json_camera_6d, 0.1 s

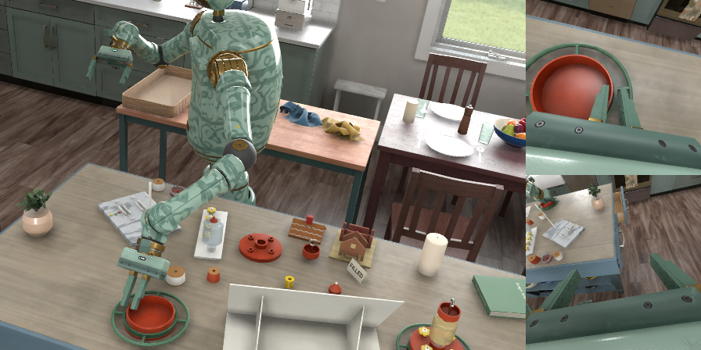R -541 -331 2074, -23 86 -45, -97 -20 12, 110. L -315 304 1430, -30 92 -24, -94 -25 23, 16. Base. Camera 1855, 11 -86 -50
{"right": {"position": [-0.541, -0.331, 2.074], "rotation": [-0.013, -0.469, -0.883, -0.973, -0.199, 0.120], "gripper": 0.110}, "left": {"position": [-0.315, 0.304, 1.430], "rotation": [-0.153, -0.295, -0.943, -0.941, -0.247, 0.230], "gripper": 0.016}, "base": [0.000, 0.000, 0.000]}

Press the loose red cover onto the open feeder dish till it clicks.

{"right": {"position": [-0.541, -0.331, 2.074], "rotation": [-0.013, -0.470, -0.883, -0.973, -0.199, 0.120], "gripper": 0.110}, "left": {"position": [-0.315, 0.304, 1.429], "rotation": [-0.152, -0.295, -0.943, -0.942, -0.247, 0.229], "gripper": 0.016}, "base": [0.000, 0.000, 0.000]}
